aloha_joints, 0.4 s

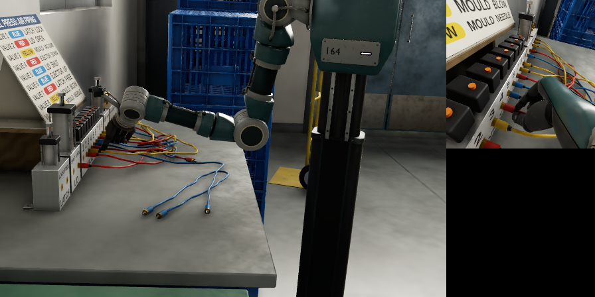R joints -6 8 68 100 -34 -82 101, 88 -657 54, 11 -46 -88, -94 -34 6, 0, tips 15 37 125, 16 56 126, 6 44 74, -10 40 66, -21 39 60. Torso joints 762. Base. Camera 1370 104 492, -92 -28 -28, -31 95 5
[-0.105, 0.138, 1.182, 1.752, -0.595, -1.437, 1.758, 0.00, 0.015, 0.037, 0.125, 0.016, 0.056, 0.126, 0.006, 0.044, 0.074, -0.010, 0.040, 0.066, -0.021, 0.039, 0.060, 0.762, 0.000, 0.000, 0.000]

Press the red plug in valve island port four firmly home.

[-0.100, 0.146, 1.181, 1.745, -0.597, -1.439, 1.758, 0.00, 0.023, 0.085, 0.091, 0.028, 0.006, 0.088, 0.006, 0.044, 0.069, -0.010, 0.040, 0.061, -0.020, 0.039, 0.056, 0.762, 0.000, 0.000, 0.000]
